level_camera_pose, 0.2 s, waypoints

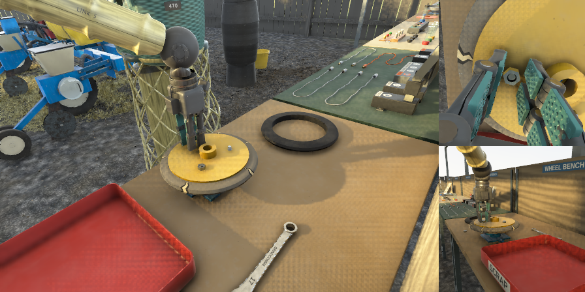R -96 351 568, 0 100 0, 62 0 -79, 24. Base. Camera 462, -4 55 83, 100 7 0
R476588392500600500562500421024 B500500500

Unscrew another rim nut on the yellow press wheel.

R476588392500600500561500421000
